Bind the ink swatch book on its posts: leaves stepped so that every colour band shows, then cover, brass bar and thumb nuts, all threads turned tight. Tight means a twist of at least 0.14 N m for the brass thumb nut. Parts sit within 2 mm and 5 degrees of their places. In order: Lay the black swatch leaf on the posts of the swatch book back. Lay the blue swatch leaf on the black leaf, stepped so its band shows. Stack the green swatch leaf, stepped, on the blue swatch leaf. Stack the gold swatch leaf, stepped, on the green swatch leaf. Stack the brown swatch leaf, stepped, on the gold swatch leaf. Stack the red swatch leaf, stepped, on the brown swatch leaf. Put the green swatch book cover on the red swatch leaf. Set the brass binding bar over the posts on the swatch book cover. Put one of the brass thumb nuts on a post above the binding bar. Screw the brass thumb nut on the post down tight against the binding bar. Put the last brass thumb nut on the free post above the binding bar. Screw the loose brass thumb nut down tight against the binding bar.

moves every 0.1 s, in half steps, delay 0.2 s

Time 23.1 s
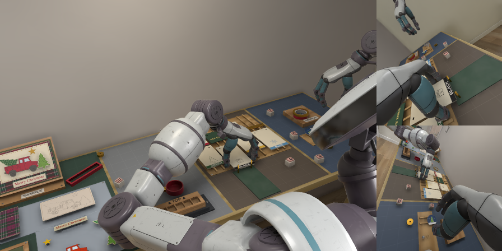C531 R629665559500600501401500516039t522528653i533588654m509588654e721635473 L536702524501600501409501459083t522495654i534391655m509391655e449678428

hold
L500500500t500499500i500499500m500501500
L500492500i500499500
L500478500e496484505
L500462500i500501500e496474509
L502446492
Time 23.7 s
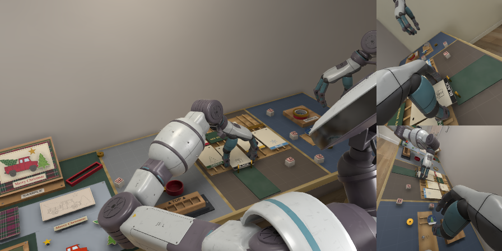C531 R629665559500600500401500516039t522528653i533588654m509588654e721635473 L536701524500600501409501459080t522494653i534393655m509394655e449677428

L507436481
L517442459
L528462429497498501500
L535484410e475498473
L538494403498498499500e475502469
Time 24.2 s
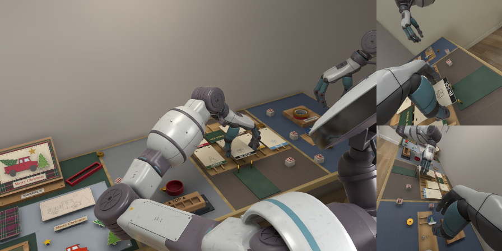C531 R629665560500600500401500516039t522528653i533588654m509588654e721635473 L538688520501600501409501459080t522494653i534394655m509394655e447671429

L536502407498498499500e478506470
L532504416
L526510433
L519518454498498499500
L511522472
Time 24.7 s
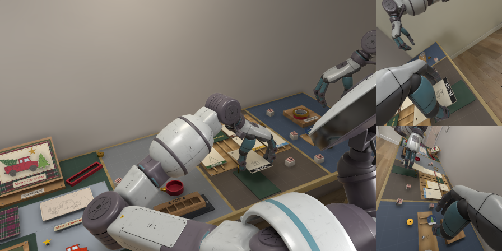C531 R629665559500600500401499516039t522528653i533588654m509588654e721635473 L547686496500600501410500457080t522494653i534394655m509394655e441671422

L505518489
L501512498
hold
hold
hold
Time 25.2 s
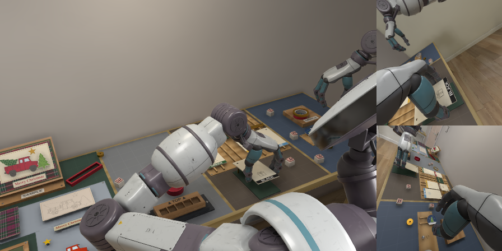C531 R629665559500600500401500516039t522528653i533588654m509588654e721635473 L550690489500600500410500456080t522494653i534394655m509394655e440674419

L502504501501500503500
L504508502505498504500
L508512502509498504500
L509514500509498504500
L507512499509498504500
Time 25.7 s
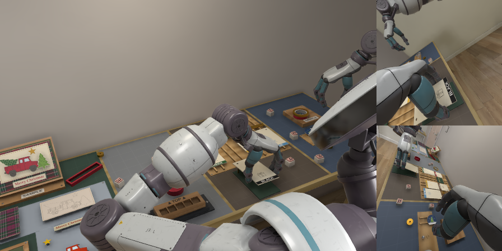C531 R629665559500600500401500516039t522528653i533588654m509588654e721635473 L550691489498600501410499455080t522494653i534394655m509394655e440675419

L504508500507498503500
L503508499
L502510501
L499508502
L498506499
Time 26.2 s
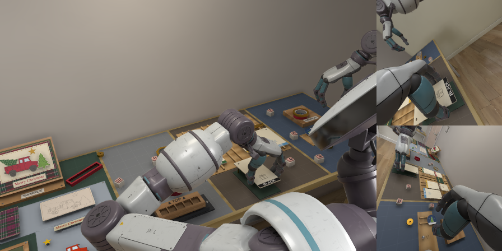C531 R629665559500600500401500516039t522528653i533588654m509588654e721635473 L552694489495600508411499454080t522494653i534394655m509394655e440676419

L499504497
L501504498
L500506500
L500508500
hold
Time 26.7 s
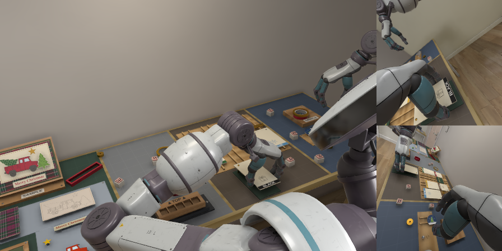C531 R629665559500600500401500516039t522528653i533588654m509588654e721635473 L552695489495600508411499454080t522494653i534394655m509394655e440677418

hold
hold
L501506503
L501512503
L500516500
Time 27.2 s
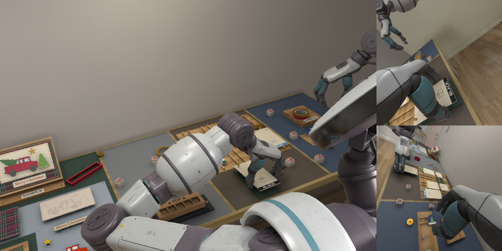C531 R629665559500600500401500516039t522528653i533588654m509588654e721635473 L552696489495600508411499454080t522494653i534394655m509394655e440677418

L498518499
L498518499498500499500
L500516500
L502512501
L500508500
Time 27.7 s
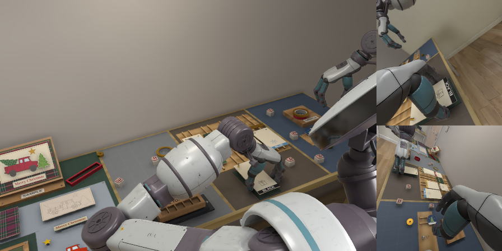C531 R629665559500600500401500516039t522528653i533588654m509588654e721635473 L552700489496600507411499454080t522494653i534394655m509394655e440680416

L500504500e498494499
L500504500497500501500t500501500i500499500m500499500
hold
Lt500502500i500498500m500498500
hold
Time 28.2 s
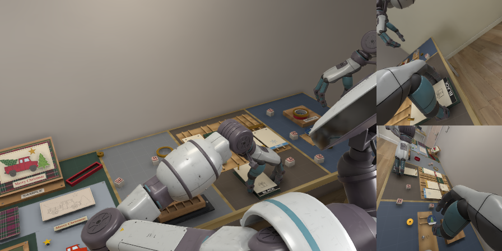C531 R629665559500600501401500516039t522528653i533588654m509588654e721635473 L552702489496600506411499454080t522494653i534393655m509393655e440680416

Lt500504500i500495500m500496500
L500504500t500503500i501494500
Lt500501500i501493500
Li501494500
L500496500
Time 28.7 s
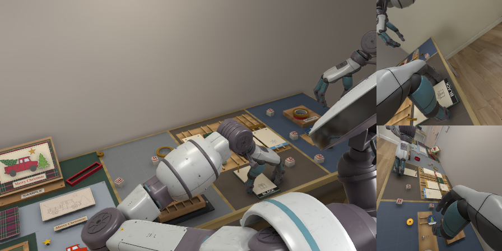C531 R629665559500600500401500516039t522528653i533588654m509588654e721635473 L552702489496600506411499454087t522498654i533391655m509389655e440680416

L500484500
L501466503i500499500m500498500
L504452506i499500500
L513448528i499501500
L523454555
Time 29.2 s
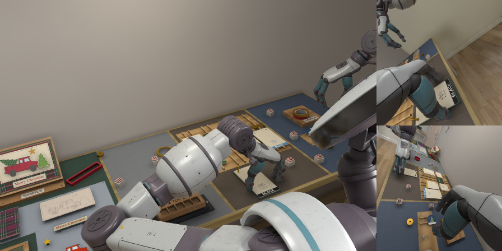C531 R629665559500600500401500516039t522528653i533588654m509588654e721635473 L552699489496600506411499454090t522497653i534386655m509388655e440678417

L531474576498502499500
L537490587496502498500
L539498593
L541500594498502499500e557488562
L541502594499502497500e559486558
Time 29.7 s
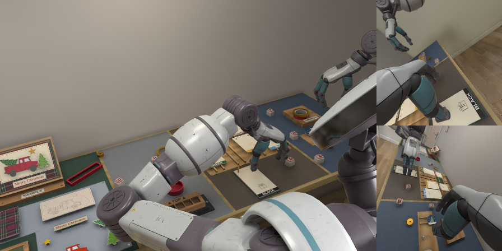C531 R629665559500600500401500516039t522528653i533588654m509588654e721635473 L558689504496600504411498455090t522497653i533386655m509387655e450673432

L541500594
L539502593501500498500
L539502593498502499500
L537506587
L533512577501502498500
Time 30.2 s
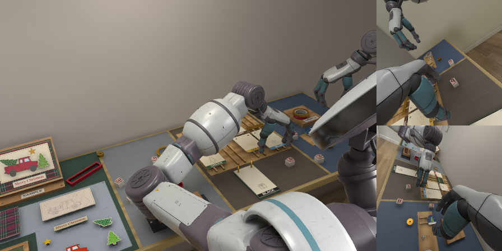C531 R629665559500600500401500516039t522528653i533588654m509588654e721635473 L569689529498600501410499456090t522497653i533386655m509387655e467670448

L521526554501500498500
L510534531501500498500
L503532512501502498500
L501520503
L500510500500500500500
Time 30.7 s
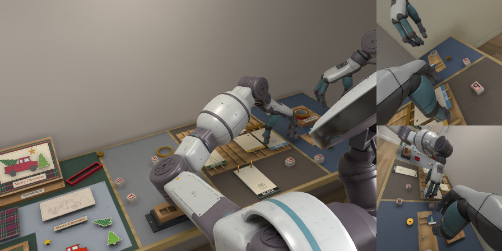C531 R629665559500600500401500516039t522528653i533588654m509588654e721635473 L576694547499600499410499457090t522497653i533386655m509387655e482669457

hold
R500500500
hold
hold
L503504497
L506508496
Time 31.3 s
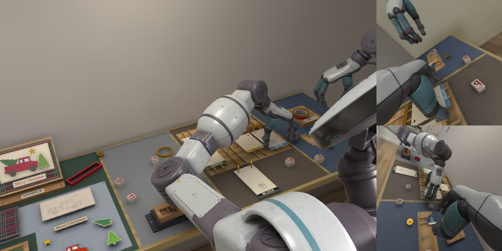C531 R629665559500600500401500516039t522528653i533588654m509588654e721635473 L576697547499600499409499458090t522497653i533386655m509387655e482671457

L503516499501500498500e495506496
L501520503503498497500
L498518504
L499510502
hold
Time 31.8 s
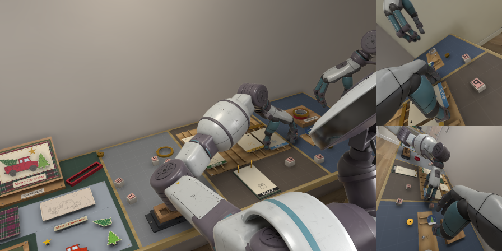C531 R628665559500600500401500516039t522528653i533588654m509588654e721635473 L577701547501600500410501457090t522497653i533387655m509387655e481672456

L500502500
Lt500499500i500501500m500502500
Lt500496500i500504500m500505500
hold
Lt500496500i500504500m500505500
Lt500496500i500504500m500504500
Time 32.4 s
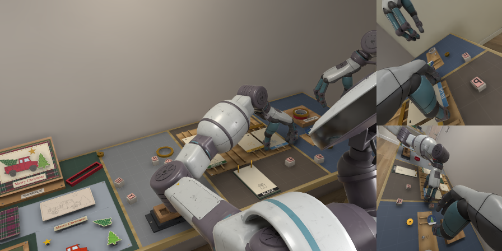C531 R628665559500600500401500516039t522528653i533588654m509588654e721635473 L577702547501600501410501457085t522495653i533389655m509390655e481673456

Li500504500
Lt499500500i500499500m500501500
hold
hold
L503500495t500499500i501500500
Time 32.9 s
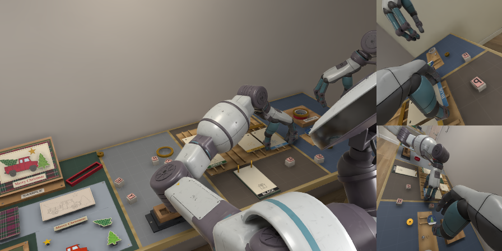C531 R629665559500600500401500516039t522528653i533588654m509588654e721635473 L577702547501600501410501457080t522493653i533392655m509393655e481673456

L505500489i500501500
L508500482
L510500474
L512500470
L513500471
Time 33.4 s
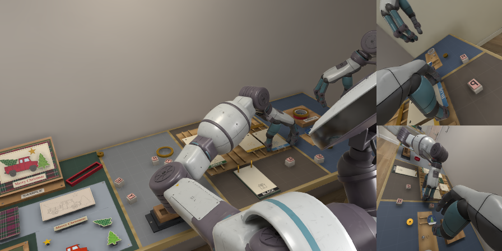C531 R629665559500600500401500516039t522528653i533588654m509588654e721635473 L578702544501600501410501457080t521493653i533392655m509393655e481674455

L510500478
L507500485t501499500
L503502493
hold
Lt500499500
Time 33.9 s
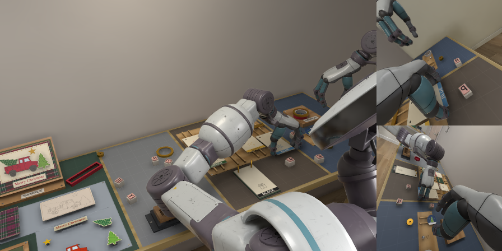C531 R629665559500600500401500516039t522528653i533588654m509588654e721635473 L581702538501600501410501457080t522493653i533392655m509393655e479675453

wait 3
Lt501500500
Lt500501500i500499500m500499500
hold
Lt500502500i500498500m500498500
Li500498500m500498500
Lt500504500i500496500m500494500
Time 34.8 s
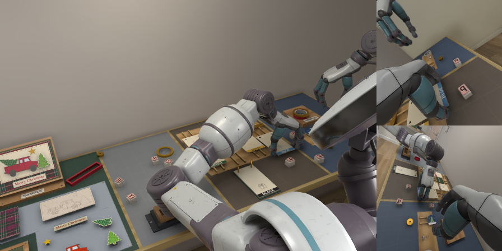C531 R629665559500600500401500516039t522528653i533588654m509588654e721635473 L581702538501600501410501457081t522494653i533391655m509393655e479676453

Lt499503500
hold
hold
L499498502
L497498507
L492498518
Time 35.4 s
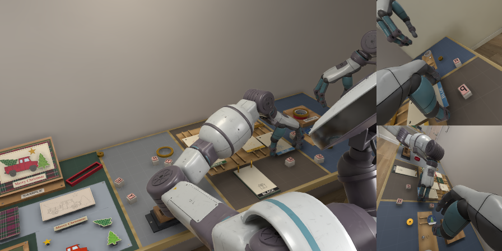C531 R629665559500600500401500516039t522528653i533588654m509588654e721635473 L581702538501600501410501457090t522497653i534387655m509387655e479676453

L487500529501500498500
L484500535
L483500532503498499500e502490505
L486500525
L491502514
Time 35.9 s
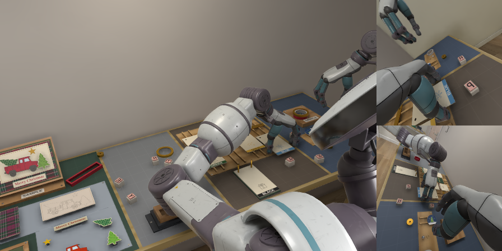C531 R629665559500600500401500516039t522528653i533588654m509588654e721635473 L578702544501600501410502457090t522497653i534387655m509387655e480675454

L497502505t500497500i500502500m500503500
L498502504t500496500i500504500m500505500
L499502502t500496500
Lt500496500i500504500m500505500
Lt500496500i500504500m500504500
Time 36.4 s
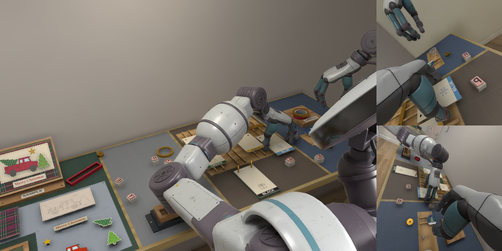C531 R629665559500600500401500516039t522528653i533588654m509588654e721635473 L576702547502600502410502457086t522496653i533389655m509389655e480674455

Lt500496500i500504500
Lt499500500i500499500m500500499
L500498500t500499500i500499500m500501500
L500492500t500498500m500501500
L500478500i500501500
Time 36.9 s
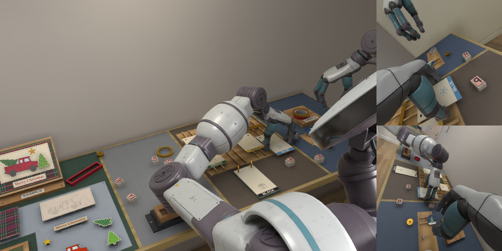C531 R629665559500600500401500516039t522528653i533588654m509588654e721635473 L576702547501600502410502457079t522493653i533393655m509394655e481674455

L500464500
L495452491
L489446477
L476452456
L463470432498500499500e440492468
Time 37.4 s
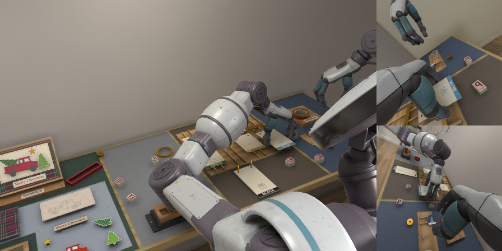C531 R629665559500600500401500516039t522528653i533588654m509588654e721635473 L576695547502600502410502456079t522493653i533393655m509393655e480671456

L454490417e429504454
L452498414497500501500
L452502412
L452502412
L452502412496500500500
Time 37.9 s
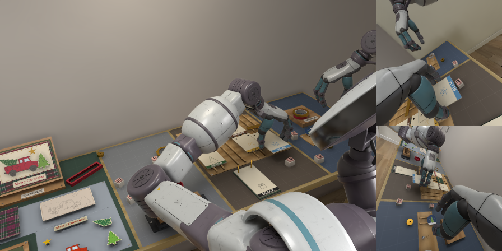C531 R628665559500600500401499516039t522528653i533588654m509588654e721635473 L566688529501600502410502456079t522493653i533393655m509393655e465670446

L452502412
L454502417497500501500
L459504426497500503500
L468506441e461498456
L477514454e471500462
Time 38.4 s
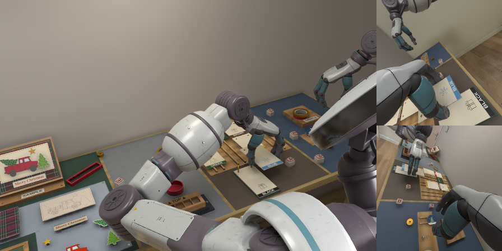C531 R628665559500600500401499516039t522528653i533588654m509588654e721635473 L554688506501600501410501456079t522493653i533393655m509393655e448674430

L487518472
L494516489
L498512499
hold
hold
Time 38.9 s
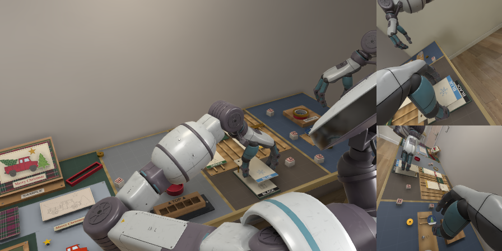C531 R628665559500600501401500516039t522528653i533588654m509588654e721635473 L548691495500600500410500456079t522493653i533393655m509393655e441675421

L500500500
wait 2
L502504501
L502508501503500499500
L500508500504500500500
L499508497504500500500
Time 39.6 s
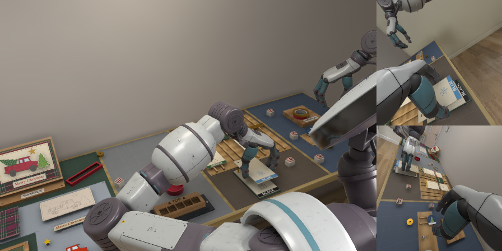C531 R628665559500600500401500516039t522528653i533588654m509588654e721635473 L548692495500600500410500456079t522493653i533393655m509393655e442675421

L501510498
L500510500
L499508502
L500506500
L501504498
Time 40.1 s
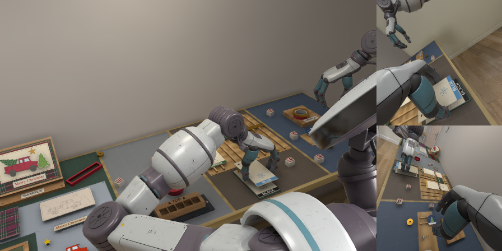C531 R628665559500600500401500516039t522528653i533588654m509588654e721635473 L548694495500600502410501456079t522493653i533393655m509393655e441677419

L501504498
L500506500
L500506500
L500504500
L500502500
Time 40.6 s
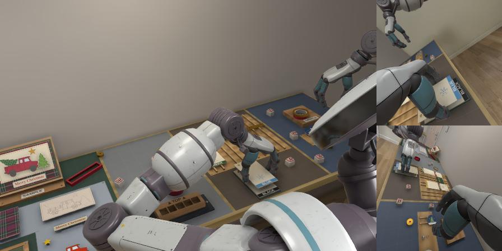C531 R629665559500600500401500516039t522528653i533588654m509588654e721635473 L549696495500600503410501456079t522493653i533393655m509393655e441678418

hold
hold
L500506500
L499512502498502499500
L499516502496502498500
L500516500496500498500
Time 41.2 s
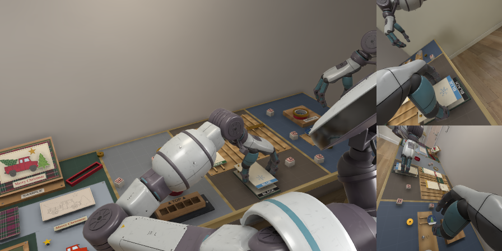C531 R629665559500600500401500516039t522528653i533588654m509588654e721635473 L549697495500600503410501456079t522493653i533393655m509393655e441678418

L500516500496500498500
L500514500496500498500
L500510500
L500508500498500499500
Lt500499500
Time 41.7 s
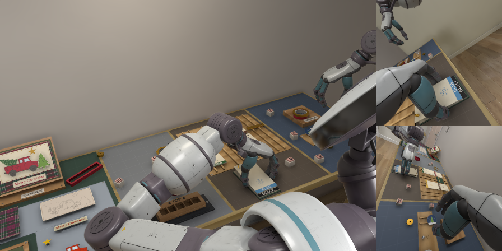C531 R629665559500600500401500516039t522528653i533588654m509588654e721635473 L548701495502600499410501457079t522493653i533393655m509393655e442681417

L500504500t500501500i500499500m500499500
hold
Lt500501500i500498500m500498500
Lt500502500i500498500m500498500
Lt500504500i500496500m500496500
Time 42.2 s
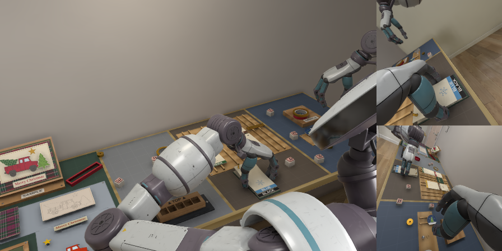C531 R629665559500600500401500516039t522528653i533588654m509588654e721635473 L548702495502600498410501457081t521494653i534392655m509393655e442681417

Li500496500m500495500
hold
L500498500i500498500
L500490500
L500480500
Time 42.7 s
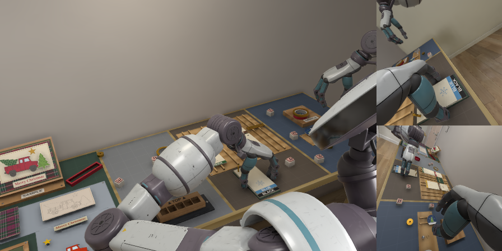C531 R629665559500600500401500516039t522528653i533588654m509588654e721635473 L548702495502600498410501457089t521497653i534388655m509387655e442681417

L499466502
L496454505
L477448520
L456454539e491466509
L438472557
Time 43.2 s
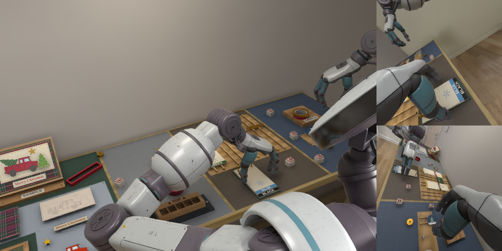C531 R629665559500600500401500516039t522528653i533588654m509588654e721635473 L548695496502600499410501457090t521498653i534387655m509387655e442678419

L429490564
L425500567
L424500569501500503500
L426500569
L429502569e504482515
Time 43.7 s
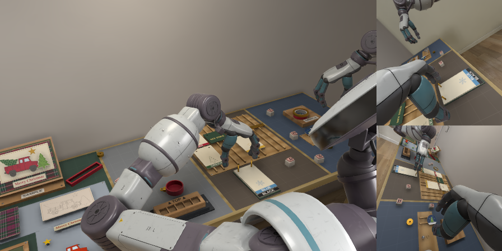C531 R628665559500600501401500516039t522528653i533588654m509588654e721635473 L532689510503600498410501457090t521498653i534387655m509387655e440673420

L431506563
L439510556501500503500
L458524538
L477534522
L490532508503502503500
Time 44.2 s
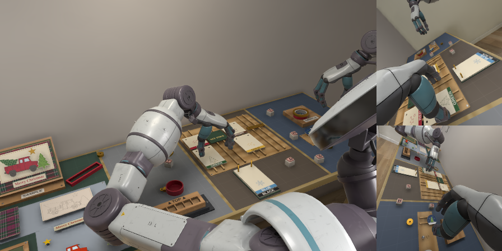C531 R628665559500600501401500516039t522528653i533588654m509588654e721635473 L513690527502600498410501457090t521498653i534387655m509387655e442670425

L497520501
L503508499
hold
L500500500
hold
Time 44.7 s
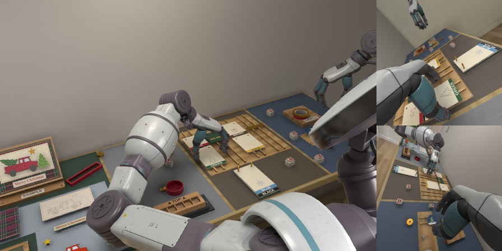C531 R628665559500600500401500516039t522528653i533588654m509588654e721635473 L509696530500600499409500458090t521498653i534387655m509387655e443672425

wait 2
L501506498
L502512496
L501522498501498498500
L499526502
L499522502503500499500
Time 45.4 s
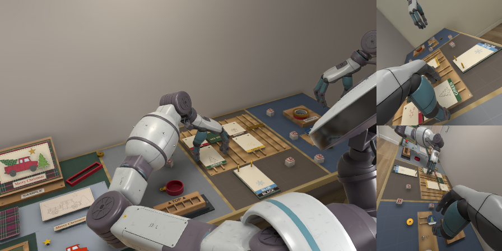C531 R629665559500600500401500516039t522528653i533588654m509588654e721635473 L510698530500600499409499458090t521498653i534387655m509387655e443673424

L499512502t500498500i500501500m500502500
Lt500495500i500504500m500505500
L500502500t500495500
Lt500495500i500504500m500505500
Lt500495500i500504500m500504500
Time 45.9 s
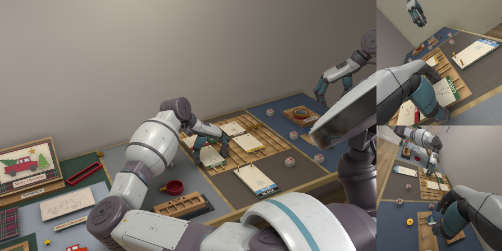C531 R629665559500600500401500516039t522528653i533588654m509588654e721635473 L510702530501600501410501457087t521496653i534388655m509389655e443675423

Li500504500m500504500
Lt500499500i500499500m500501500
hold
L499496502
L499486502t500498500i500501500e497486503
L500470500i500501500
L503456497
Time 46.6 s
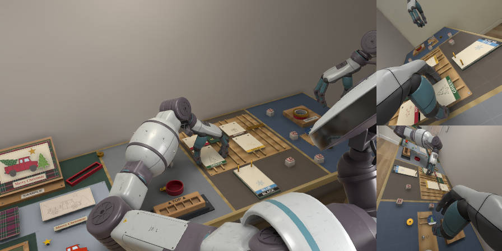C531 R628665559500600500401500516039t522528653i533588654m509588654e721635473 L509702530501600501410501457080t522492653i534391655m509392655e443675423

L515448487t500499500
L527446475
L548460458
L566480442498498499500e492498490
L574494435e492504488
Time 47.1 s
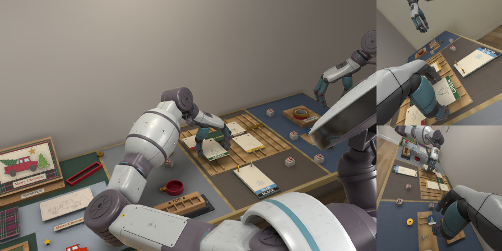C531 R628665559500600500401500516039t522528653i533588654m509588654e721635473 L512690528501600501410501457079t522492653i534391655m509392655e442670424

L575498433e496506489
L577502434498500499500
L574502435498498499500
L567502441
L559502448
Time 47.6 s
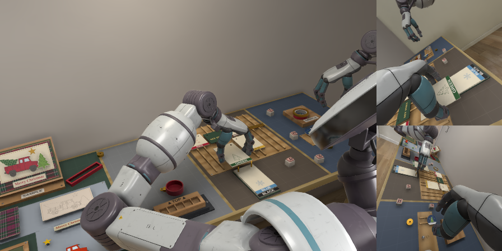C531 R628665559500600500401500516039t522528653i533588654m509588654e721635473 L532688511500600500410500456079t522492653i534391655m509392655e441671421

L545508459498500499500
L533514471
L517516486
L506514496
L500508500
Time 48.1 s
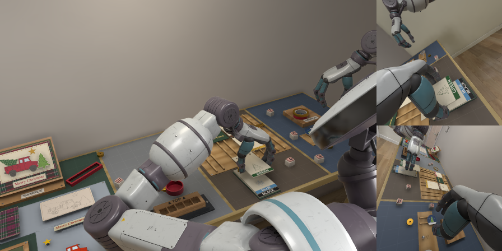C531 R629665559500600500401500516039t522528653i533588654m509588654e721635473 L546689498500600499411500455079t522492653i534391655m509392655e442674421

hold
hold
L500502500
L500506500502500501500
L500512500
